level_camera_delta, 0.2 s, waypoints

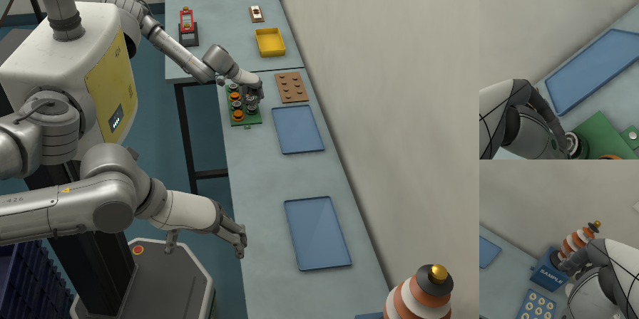R -83 678 466, 5 100 0, 100 -5 2, 104, tips 9 -10 133, 25 112 135, 7 113 135, -11 113 131. L 15 1075 1356, 5 100 1, -100 5 -8, 0, tips 19 -44 122, 20 -57 124, 7 -47 72, -11 -44 64. Base. Camera 1920, -2 71 70, 100 3 0

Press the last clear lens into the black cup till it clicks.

R500500500500501500500 L500520500t500498499i500502499m500500500r500500501 B500500500
